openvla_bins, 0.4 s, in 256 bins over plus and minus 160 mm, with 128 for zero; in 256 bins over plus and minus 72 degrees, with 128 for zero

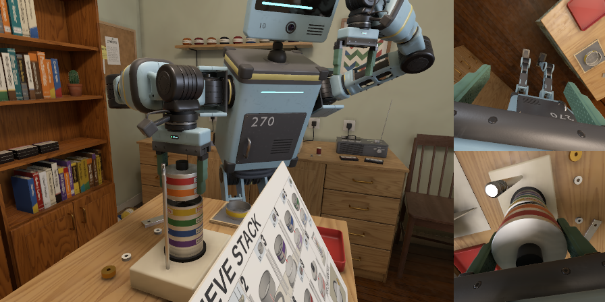R -94 71 581, -2 97 25, -93 -11 36, 80. L 389 -245 845, -2 97 25, -95 6 -29, 110. Base. Camera 421, 2 -97 -25

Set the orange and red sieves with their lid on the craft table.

84 112 151 128 128 128 157 128 128 128 128 128 128 255 128 128 128
